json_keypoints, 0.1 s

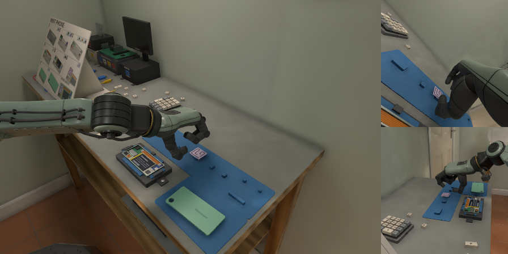R 471 -359 40, 29 -27 -92, 93 -16 34, 21, tips 22 28 129, 23 85 131, 8 53 89, -13 48 80. Camera 40 -660 461, 67 48 -56, 58 -82 -2
{"arm": {"points": [435.4, -326.9, 150.5, 451.5, -355.8, 33.3, 489.6, -362.5, 47.4], "thumb": [22.2, 28.4, 129.0], "index": [22.7, 84.9, 130.6], "middle": [8.2, 52.6, 89.4], "ring": [-13.3, 48.0, 80.0]}}

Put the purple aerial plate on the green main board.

{"arm": {"points": [436.6, -327.8, 148.8, 453.4, -357.2, 31.8, 491.2, -363.9, 46.1], "thumb": [22.1, 28.3, 128.7], "index": [22.2, 84.6, 130.9], "middle": [8.2, 52.6, 89.5], "ring": [-13.3, 47.9, 79.9]}}
